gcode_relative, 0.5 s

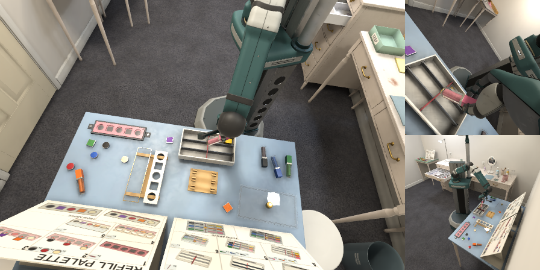R 348 409 916, -10 18 -98, -34 -93 -14, 16, tips 15 30 125, 21 60 126, 4 62 125. Base. Camera 594 716 1599, -22 -42 -88, -95 31 9

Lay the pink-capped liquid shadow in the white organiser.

G91 G1 X0.3 Y0.2 Z-0.5 A-0.2 B-0.1 C0.1 S1.0
M100 (base) -28.3 0.0 0.0
